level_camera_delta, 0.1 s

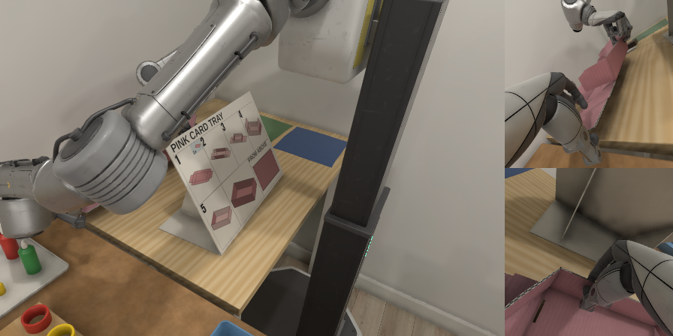R -200 541 946, -7 99 9, 78 11 -61, 0, tips 19 44 122, 19 58 123, 7 49 67, -11 47 60. L -384 580 668, -1 90 44, 4 45 -89, 30, tips 14 -18 122, 17 -83 124, 7 -47 81, -11 -43 72. Base. Camera 630, 4 54 84, 100 -7 0

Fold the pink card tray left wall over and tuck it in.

R500500500t501512494i502488494m500500500r500499500 L500514502500500500501t500500500m500500500r500500500 B500500500
